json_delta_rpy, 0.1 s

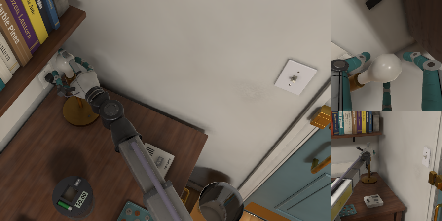R 536 817 315, 39 92 0, 80 -33 50, 79, tips 0 -48 146, 41 24 147, -41 24 147. Camera 84 285 1161, 46 18 -87, 44 -90 4

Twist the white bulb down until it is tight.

{"arm": {"position": {"x": 0.3, "y": -1.0, "z": 1.0}, "rotation": {"roll": 0.0, "pitch": 0.0, "yaw": 7.0}}}
